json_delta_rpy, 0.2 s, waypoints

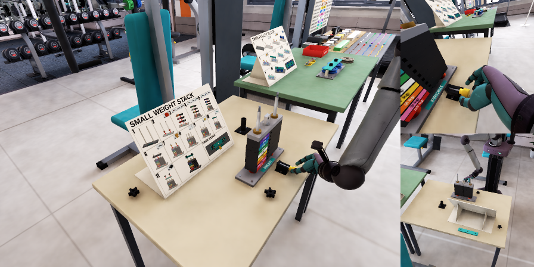R 495 -140 41, 69 14 -71, 19 -98 0, 20, tips 15 23 124, 15 72 125, 6 43 73, -10 40 66, -21 39 59. Base. Camera 214 523 640, 66 -51 -56, -64 -77 -5

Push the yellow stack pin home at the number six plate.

{"arm": {"position": {"x": 0.5, "y": 0.5, "z": -14.3}, "rotation": {"roll": 0.0, "pitch": 0.0, "yaw": -0.5}, "grip": 0.22, "thumb": {"thumb_x": 0.0, "thumb_y": -1.2, "thumb_z": 0.0}, "index": {"index_x": -0.1, "index_y": 1.1, "index_z": 0.0}, "middle": {"middle_x": -0.1, "middle_y": -0.1, "middle_z": -0.1}, "ring": {"ring_x": 0.0, "ring_y": -0.1, "ring_z": 0.8}, "little": {"little_x": 0.1, "little_y": 0.3, "little_z": -0.1}}, "base": {"forward": 0.1, "left": -0.2, "turn_left": 0.0}}
